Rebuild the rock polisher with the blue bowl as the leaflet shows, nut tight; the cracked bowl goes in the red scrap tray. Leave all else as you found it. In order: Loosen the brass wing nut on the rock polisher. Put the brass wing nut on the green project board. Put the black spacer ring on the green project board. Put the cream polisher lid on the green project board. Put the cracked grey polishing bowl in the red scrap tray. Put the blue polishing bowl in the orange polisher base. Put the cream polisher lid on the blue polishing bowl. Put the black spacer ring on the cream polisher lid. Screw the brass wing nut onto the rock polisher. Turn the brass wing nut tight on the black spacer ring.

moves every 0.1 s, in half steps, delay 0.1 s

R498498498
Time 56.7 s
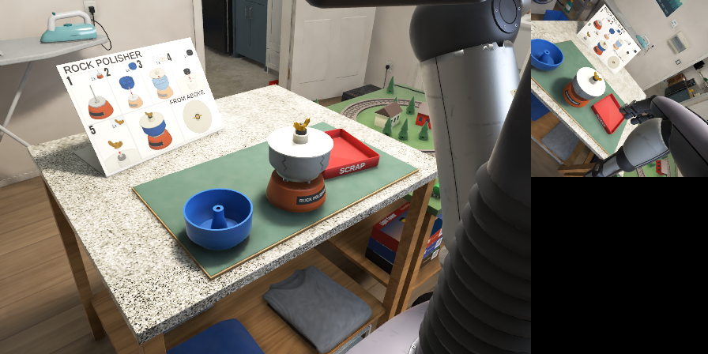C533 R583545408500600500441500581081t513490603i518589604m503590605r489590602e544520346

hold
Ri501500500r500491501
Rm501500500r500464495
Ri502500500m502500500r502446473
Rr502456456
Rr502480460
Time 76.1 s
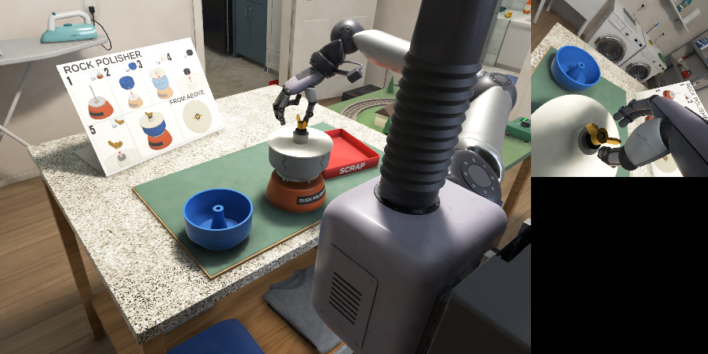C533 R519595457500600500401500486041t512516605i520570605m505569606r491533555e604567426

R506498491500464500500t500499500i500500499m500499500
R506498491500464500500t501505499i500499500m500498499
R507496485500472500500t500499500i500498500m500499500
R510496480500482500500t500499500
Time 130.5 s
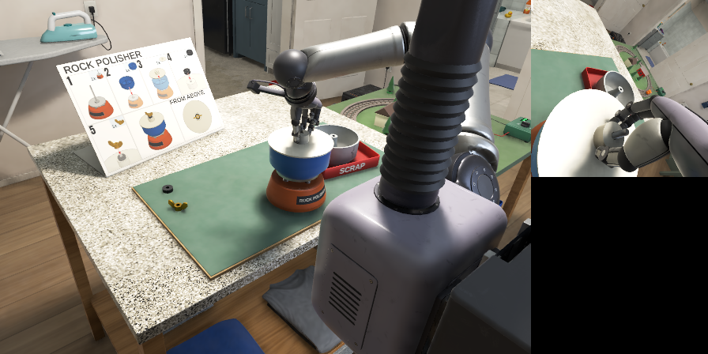C533 R523602455500600500552500586031t514516604i520559605m504559605r492536547e584543425

R498478498t500497500i500503500m500503500
R496458497t500496500i500504500m500504500
R482438496500492500500t499494500i500508500m500508500r500499504
R464430497500484500500t499497500
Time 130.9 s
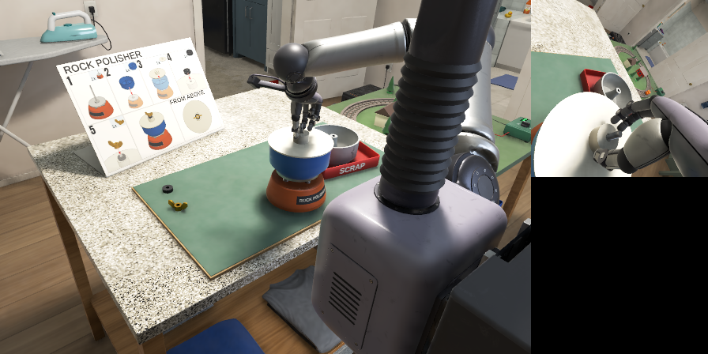C533 R523599455500600500552500586038t514512605i520563605m505563605r492536547e584543424

R433458498500468498500t499499500m501504500r500499504e464484498
R404498500500456500500r500499504e445496509
R385534500500448500500r500499504e429506518
R379552501500448500500r500499504e423512518
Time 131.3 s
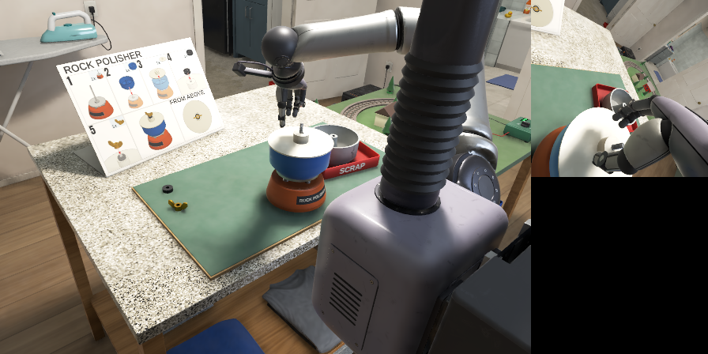C533 R511593455500600500535500594046t513510605i520568605m505568605r492535552e579539423

R382560500502446500500e424520519
R384564498502442500500
R386568498502440502500
R386570498500442502500
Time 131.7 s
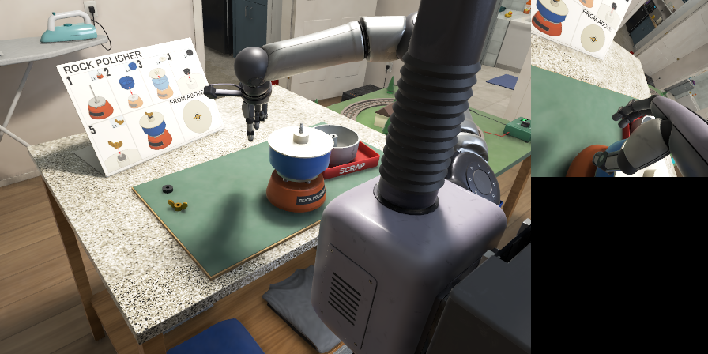C533 R492603456501600500505500600046t513510605i520568605m506568605r492534555e567542426

R388572499500444502500
R388572499500444502500
R388572499502444502500e428554511
R386572498502444502500e427562509
